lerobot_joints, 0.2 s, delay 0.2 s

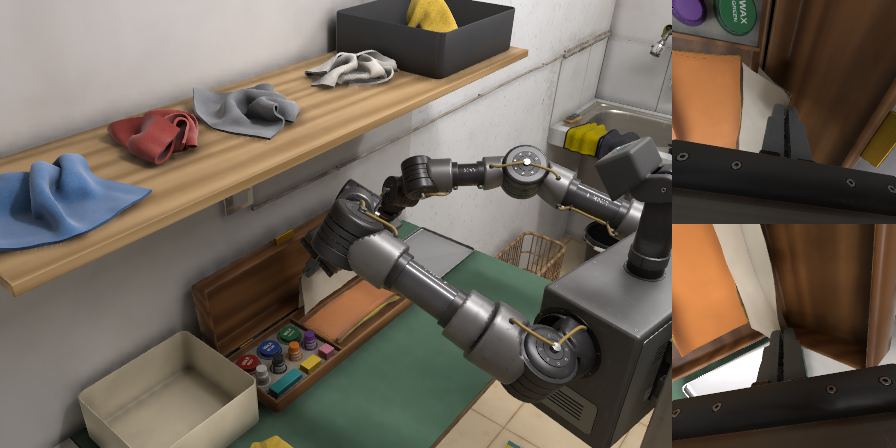R joints 108 -16 -121 45 -55 11 59, 738 62 168, 53 11 -84, 82 16 54, 3. L joints 116 25 -123 88 -60 -7 -107, 701 265 167, 53 11 -84, 82 16 54, 3. Torso joints 665. Base. Camera -331 991 1060, 67 -53 -52, -62 -79 0
{"right_j1.pos": 108.0, "right_j2.pos": -15.9, "right_j3.pos": -121.3, "right_j4.pos": 45.1, "right_j5.pos": -55.1, "right_j6.pos": 10.6, "right_j7.pos": 58.8, "right_grip.pos": 2, "left_j1.pos": 116.4, "left_j2.pos": 25.0, "left_j3.pos": -123.3, "left_j4.pos": 88.0, "left_j5.pos": -59.6, "left_j6.pos": -7.1, "left_j7.pos": -107.1, "left_grip.pos": 3, "t1.pos": 665.3, "forward.pos": 0.0, "left.pos": 0.0, "turn_left.pos": 0.0}

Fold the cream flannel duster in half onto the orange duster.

{"right_j1.pos": 107.3, "right_j2.pos": -15.0, "right_j3.pos": -120.8, "right_j4.pos": 47.3, "right_j5.pos": -54.7, "right_j6.pos": 8.6, "right_j7.pos": 59.6, "right_grip.pos": 2, "left_j1.pos": 115.5, "left_j2.pos": 25.4, "left_j3.pos": -123.4, "left_j4.pos": 89.2, "left_j5.pos": -59.1, "left_j6.pos": -8.6, "left_j7.pos": -106.4, "left_grip.pos": 5, "t1.pos": 665.4, "forward.pos": 0.0, "left.pos": 0.0, "turn_left.pos": 0.0}
